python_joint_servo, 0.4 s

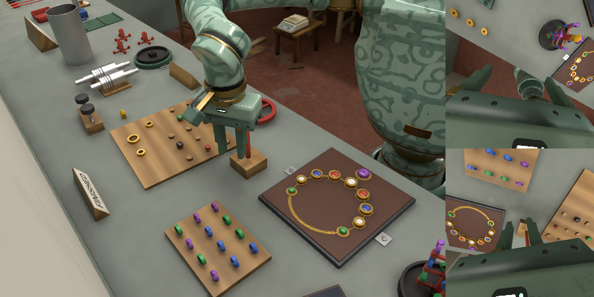R joints 106 49 -92 96 132 -113 73, 527 -268 985, 0 1 -100, 18 -98 -1, 28. L joints 120 51 -89 108 152 -127 104, 457 242 1087, 0 0 -100, 0 -100 0, 110. Torso joints 275. Base. Camera 944 49 1450, -58 -47 -66, -57 82 -8
right.servo_j([1.857, 0.858, -1.599, 1.667, 2.302, -1.970, 1.273])
right.gripper.move(0.028)
left.servo_j([2.102, 0.896, -1.561, 1.887, 2.661, -2.213, 1.808])
left.gripper.move(0.110)
torso.move(0.275)
base.move(0.000, 0.000, 0.000)

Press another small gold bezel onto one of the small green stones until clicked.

right.servo_j([1.802, 0.940, -1.539, 1.419, 2.265, -2.019, 0.936])
